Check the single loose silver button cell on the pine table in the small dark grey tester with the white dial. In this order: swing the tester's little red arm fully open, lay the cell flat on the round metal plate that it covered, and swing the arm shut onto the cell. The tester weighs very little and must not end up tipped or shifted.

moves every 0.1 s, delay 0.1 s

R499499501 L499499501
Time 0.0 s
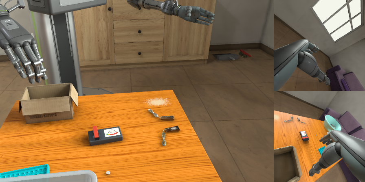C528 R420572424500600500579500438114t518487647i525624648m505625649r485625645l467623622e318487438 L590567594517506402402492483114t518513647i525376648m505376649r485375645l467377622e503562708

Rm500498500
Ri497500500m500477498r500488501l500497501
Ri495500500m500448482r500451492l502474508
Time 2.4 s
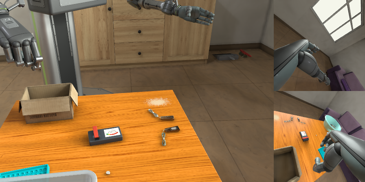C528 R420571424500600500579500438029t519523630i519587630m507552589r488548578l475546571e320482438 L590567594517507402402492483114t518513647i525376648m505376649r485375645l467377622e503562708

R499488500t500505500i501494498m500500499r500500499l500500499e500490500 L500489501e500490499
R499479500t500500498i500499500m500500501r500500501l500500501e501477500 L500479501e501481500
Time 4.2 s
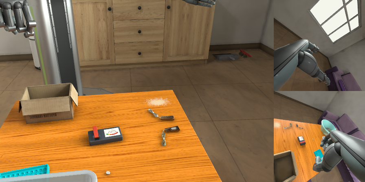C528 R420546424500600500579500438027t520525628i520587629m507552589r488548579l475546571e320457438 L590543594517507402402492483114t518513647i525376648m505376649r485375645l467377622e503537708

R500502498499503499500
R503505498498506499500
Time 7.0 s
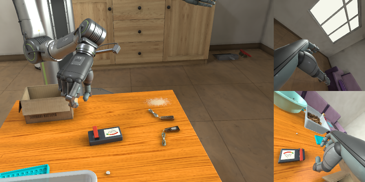C528 R458603420492598484467482407027t520525628i520587630m507552589r488548579l475546571e402581500 L591543594517507402402492483114t518513647i525376648m505376649r485375645l467377622e503537708

R504533498
R501521498
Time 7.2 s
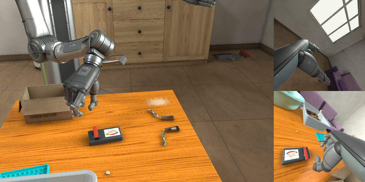C528 R460611419491598482459480411027t520525628i520587630m507552589r488548579l475546571e405581501 L591543594517507402402492483114t518513647i525376648m505376649r485375645l467377622e503537708

R499512499
hold
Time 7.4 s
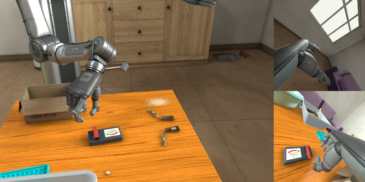C528 R461615419491598481458479412027t520525628i520587630m507552589r488548579l475546571e406581502 L591543594517507402402492483114t518513647i525376648m505376649r485375645l467377622e503537708

R498501500500500500500
hold
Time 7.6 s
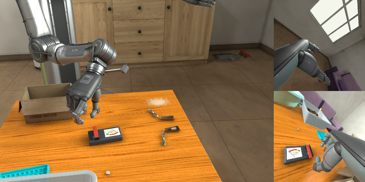C528 R460617419491598481458479412027t520525628i520587630m507552589r488548579l475546571e406581502 L591543594517507402402492483114t518513647i525376648m505376649r485375645l467377622e503537708

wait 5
R498499499
hold
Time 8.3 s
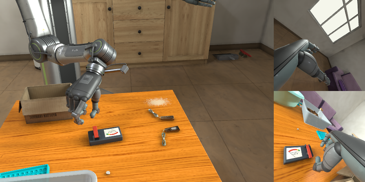C528 R460616419491598481458479412027t520525628i520587630m507552589r488548579l475546571e406581502 L591543594517507402402492483114t518513647i525376648m505376649r485375645l467377622e503537708

hold
hold
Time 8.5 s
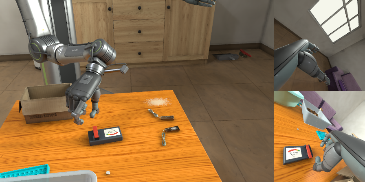C528 R460616419491598481458479412027t520525628i520587630m507552589r488548579l475546571e405581502 L591543594517507402402492483114t518513647i525376648m505376649r485375645l467377622e503537708

R500508500
R501516500
R502524500
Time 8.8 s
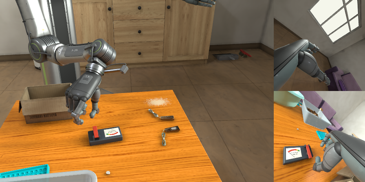C528 R460617419491598481458479412027t520525628i520587630m507552589r488548579l475546571e405581502 L591543594517507402402492483114t518513647i525376648m505376649r485375645l467377622e503537708

R502526500
R502524499
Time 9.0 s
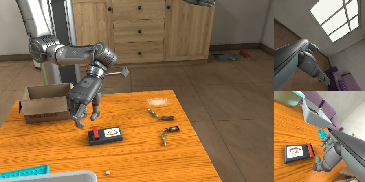C528 R460621419491598481458479412027t520525628i520587630m507552589r488548579l475546571e406581502 L591543594517507402402492483114t518513647i525376648m505376649r485375645l467377622e503537708

R501520498
R501514495
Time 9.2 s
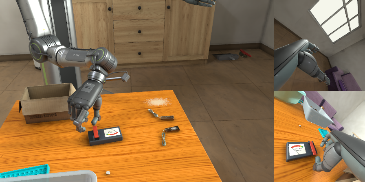C528 R461625419491598481458479412027t520525628i520587630m507552589r488548579l475546571e406581502 L591543594517507402402492483114t518513647i525376648m505376649r485375645l467377622e503537708

R500508493
R500501493
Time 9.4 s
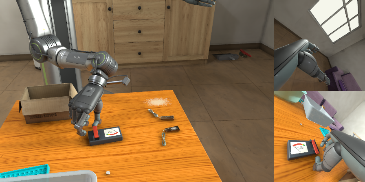C528 R461628418491598481458479412027t520525628i520587630m507552589r488548579l475546571e406581502 L591543594517507402402492483114t518513647i525376648m505376649r485375645l467377622e503537708

R500496495
R500491496
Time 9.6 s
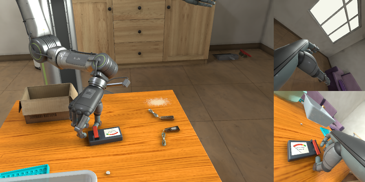C528 R461629417491598481458479412027t520525628i520587630m507552589r488548579l475546571e406581501 L591543594517507402402492483114t518513647i525376648m505376649r485375645l467377622e503537708

R500487496
R501483493
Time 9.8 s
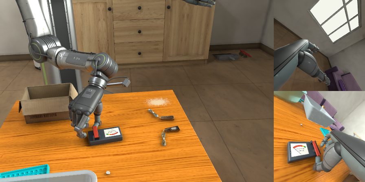C528 R462628416491598481458479412027t520525628i520587630m507552589r488548579l475546571e406581500 L591543594517507402402492483114t518513647i525376648m505376649r485375645l467377622e503537708

R502480490
R503476487500501500500
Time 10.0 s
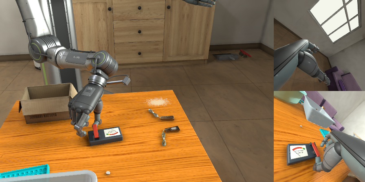C528 R462625415491598481458479412027t520525628i520587630m507552589r488548579l475546571e406580499 L591543594517507402402492483114t518513647i525376648m505376649r485375645l467377622e503537708

R503475485
R504475483
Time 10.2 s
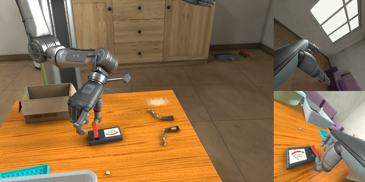C528 R462622413491598481458479412027t520525628i520587630m507552589r488548579l475546571e407580497 L591543594517507402402492483114t518513647i525376648m505376649r485375645l467377622e503537708

R504477480
R505481477
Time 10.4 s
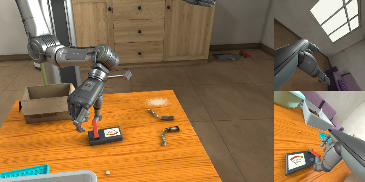C528 R463618411491598481457479412027t520525628i520587630m507552589r488548579l475546571e408579494 L591543594517507402402492483114t518513647i525376648m505376649r485375645l467377622e503537708

R505486477
R504491479
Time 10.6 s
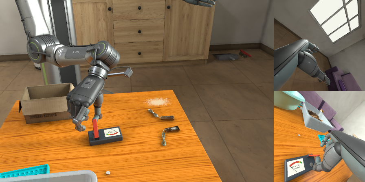C528 R464614407491598481457479412027t520525628i520587630m507552589r488548579l475546571e409577490 L591543594517507402402492483114t518513647i525376648m505376649r485375645l467377622e503537708

R503494484
R502497490
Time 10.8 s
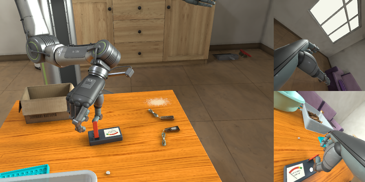C528 R465613404491598481457479412027t520525628i520587630m507552589r488548579l475546571e410576486 L591543594517507402402492483114t518513647i525376648m505376649r485375645l467377622e503537708

hold
hold
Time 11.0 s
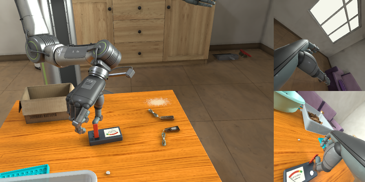C528 R465612401491598481457479412027t520525628i520587630m507552589r488548579l475546571e410575484 L591543594517507402402492483114t518513647i525376648m505376649r485375645l467377622e503537708

hold
R499499498
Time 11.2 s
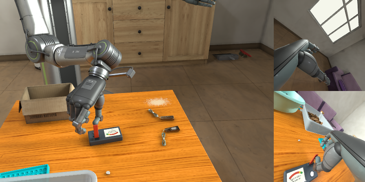C528 R466612401491598481457479412027t520525628i520587630m507552589r488548579l475546571e411575484 L591543594517507402402492483114t518513647i525376648m505376649r485375645l467377622e503537708

R499500497
R500500495
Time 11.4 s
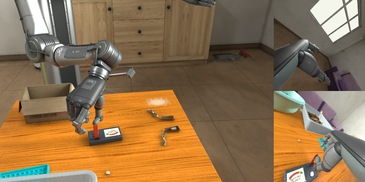C528 R466612401491598481457479412027t520525628i520587630m507552589r488548579l475546571e411575484 L591543594517507402402492483114t518513647i525376648m505376649r485375645l467377622e503537708

R500500495
R500499496
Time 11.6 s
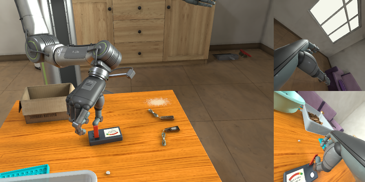C528 R466612400491598481457479412027t520525628i520587630m507552589r488548579l475546571e411575483 L591543594517507402402492483114t518513647i525376648m505376649r485375645l467377622e503537708

R500498498
R499494502
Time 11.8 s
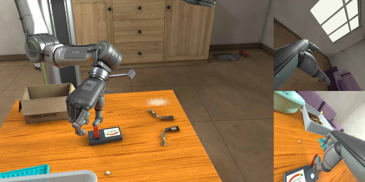C528 R466612399491598481457479412027t520525628i520587630m507552589r488548579l475546571e411574482 L591543594517507402402492483114t518513647i525376648m505376649r485375645l467377622e503537708

R498490505
R498486505
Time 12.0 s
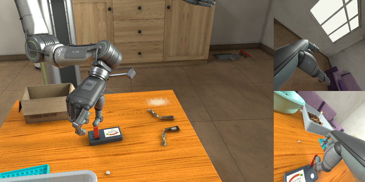C528 R466611400491598481457479412027t520525628i520587630m507552589r488548579l475546571e411574482 L591543594517507402402492483114t518513647i525376648m505376649r485375645l467377622e503537708

R498485503
R499489500
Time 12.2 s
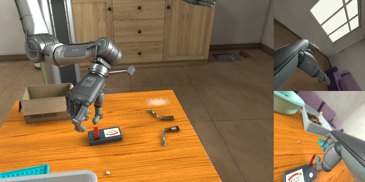C528 R466609401491598481457479412027t520525628i520587630m507552589r488548579l475546571e411574483 L591543594517507402402492483114t518513647i525376648m505376649r485375645l467377622e503537708

hold
hold
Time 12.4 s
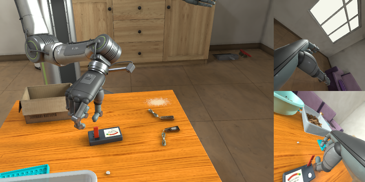C528 R466607401491598481457479412027t520525628i520587630m507552589r488548579l475546571e411574482 L591543594517507402402492483114t518513647i525376648m505376649r485375645l467377622e503537708

R499499500
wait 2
R501497497500496501500t500504500i500496500
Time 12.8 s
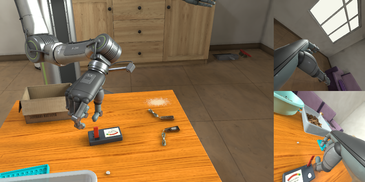C528 R466607401491598481457479412027t520525628i520587630m507552589r488548579l475546571e411574482 L591543594517507402402492483114t518513647i525376648m505376649r485375645l467377622e503537708

R503495494500493502500t500507500i500493500
R506493489499487504500t501510500i500495500
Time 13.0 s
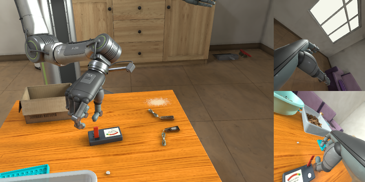C528 R466607400491598481458479412026t520525628i520586630m507552589r488548579l475546571e411574482 L591543594517507402402492483114t518513647i525376648m505376649r485375645l467377622e503537708

R508492486499483506500t500503500i500495500
R509493484499480507500i501495500
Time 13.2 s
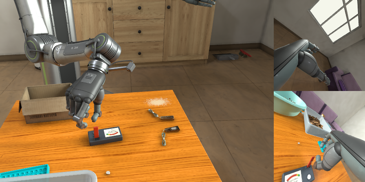C528 R467606399490598480464478409018t520531628i520581630m507552589r488548579l475546571e410574481 L591543594517507402402492483114t518513647i525376648m505376649r485375645l467377622e503537708

R509493484499478507500t500499500
R509495485499478507500t500502500
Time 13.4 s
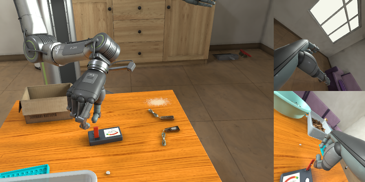C528 R468605396488597479475476406016t520532628i520579630m507552589r488548579l475546571e410574480 L591543594517507402402492483114t518513647i525376648m505376649r485375645l467377622e503537708

R508496485498477507500r500500499
R508497486498477507500t500503499i500496499m500500499l500500499
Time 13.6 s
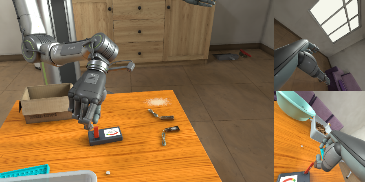C528 R470604394487596477488475404014t520532628i521577630m507552589r488548579l475546571e408573479 L591543594517507402402492483114t518513647i525376648m505376649r485375645l467377622e503537708

R507498486498477507500t500500499i499500500m500499500
R507499487499478507500t500501499i500499499
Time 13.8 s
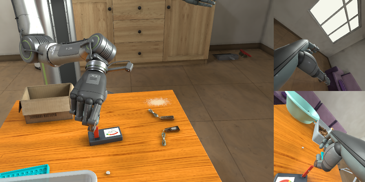C528 R471603391485595474502474403012t520534628i521576630m507552588r488548579l475546571e407573478 L591543594517507402402492483114t518513647i525376648m505376649r485375645l467377622e503537708

R507500487499478508500t501501500i500501500m500500501
R506501487499478508500
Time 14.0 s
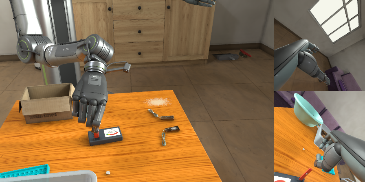C528 R473603389485595471515474405011t520534627i521576629m507551588r488548578l474546571e405573476 L591543594517507402402492483114t518513647i525376648m505376649r485375645l467377622e503537708

R506501488499477507500t500500501
R506502488499477507500
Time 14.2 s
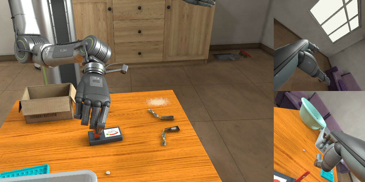C528 R474603387484594469528474407010t521535628i521576629m507552589r488548578l474546571e404572474 L591543594517507402402492483114t518513647i525376648m505376649r485375645l467377622e503537708

R506503488499477507500
R506505488499477507500
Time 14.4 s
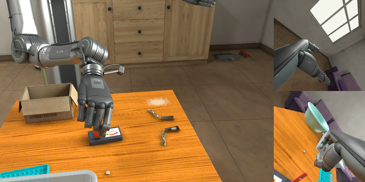C528 R475603384484593466541475412011t521535628i521576629m507552589r488548578l474546571e401572472 L591543594517507402402492483114t518513647i525376648m505376649r485375645l467377622e503537708

R505507489499477507500
R505508490499477507500
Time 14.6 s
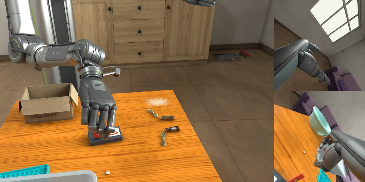C528 R476604382484592464553477418011t520535628i521576629m507552589r488548578l474546571e400571470 L591543594517507402402492483114t518513647i525376648m505376649r485375645l467377622e503537708

R504510491499478507500
R504511491499478507500
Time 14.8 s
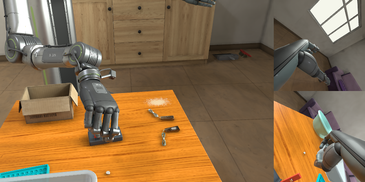C528 R477605381485591461564479426011t520535628i521576629m507552589r488548578l474546571e398570468 L591543594517507402402492483114t518513647i525376648m505376649r485375645l467377622e503537708

R503512492499477507500
R502513493499477507500
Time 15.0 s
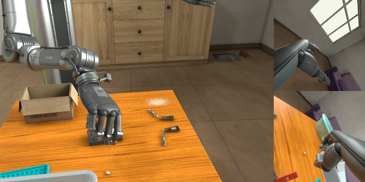C528 R478607379485590459574482435011t520535628i521576629m507552589r488548578l474546571e397569467 L591543594517507402402492483114t518513647i525376648m505376649r485375645l467377622e503537708

R502515494499477507500
R502516495499478507500
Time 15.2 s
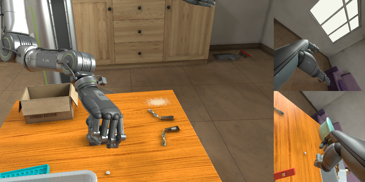C528 R479609378487589456582485445011t520535628i521576629m507552589r488548578l474546571e396568464 L591543594517507402402492483114t518513647i525376648m505376649r485375645l467377622e503537708

R501517495499478507500
R501518495499477507500
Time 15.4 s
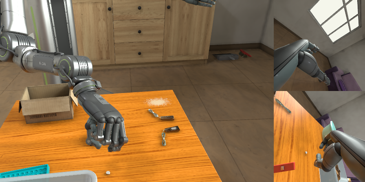C528 R480612377489588454589489456011t520535628i521576629m507552589r488548578l474546571e395567463 L591543594517507402402492483114t518513647i525376648m505376649r485375645l467377622e503537708

R501519495499478507500
R501521495500479506500
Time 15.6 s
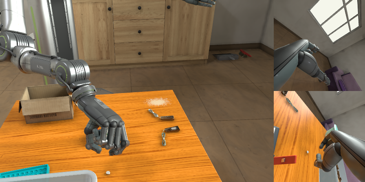C528 R480615376491587452595493468011t520535628i521576629m507552589r488548578l474546571e395566461 L591543594517507402402492483114t518513647i525376648m505376649r485375645l467377622e503537708

R501523496500483505500
R500523498500488504500
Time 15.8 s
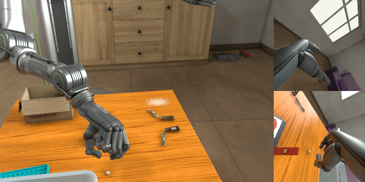C528 R481618375493587451598497480011t520535628i521576629m507552589r488548578l474546571e395565459 L591543594517507402402492483114t518513647i525376648m505376649r485375645l467377622e503537708

R499521500
R500514500
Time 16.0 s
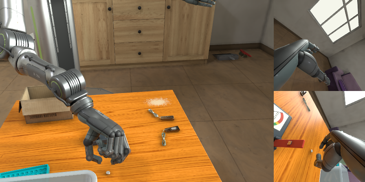C528 R481623374495587450599499488011t520535628i521576629m507552589r488548578l474546571e396564458 L591543594517507402402492483114t518513647i525376648m505376649r485375645l467377622e503537708

R500508500
hold
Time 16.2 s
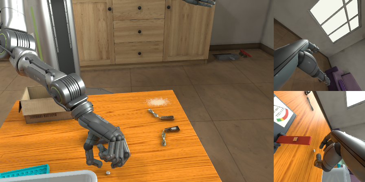C528 R481626374495586450600500491011t520535628i521576629m507552589r488548578l474546571e397564458 L591543594517507402402492483114t518513647i525376648m505376649r485375645l467377622e503537708

hold
R499500501
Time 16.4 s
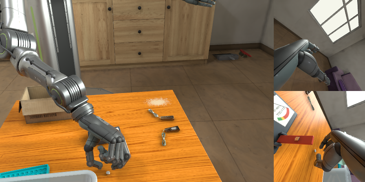C528 R481626374495586450600500491011t520535628i521576629m507552589r488548578l474546571e398564458 L591543594517507402402492483114t518513647i525376648m505376649r485375645l467377622e503537708

hold
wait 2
R500505500
